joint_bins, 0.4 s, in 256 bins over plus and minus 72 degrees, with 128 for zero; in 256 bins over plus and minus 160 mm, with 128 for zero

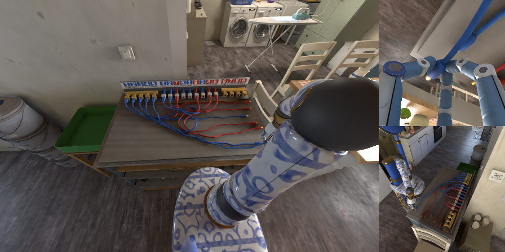R joints 52 8 10 125 -18 39 -38, 312 -292 85, 1 -23 -97, 99 13 -3, 10, tips 0 -18 145, 9 9 142, -2 9 141. Torso joints 494. Base. Head -4 53. Camera 14 146 650, 60 -4 -80, -7 -100 0

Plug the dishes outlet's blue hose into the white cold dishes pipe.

115 118 140 135 134 128 112 76 128 134 120 122 124 116 133 125 116 128 128 128 128 128 128
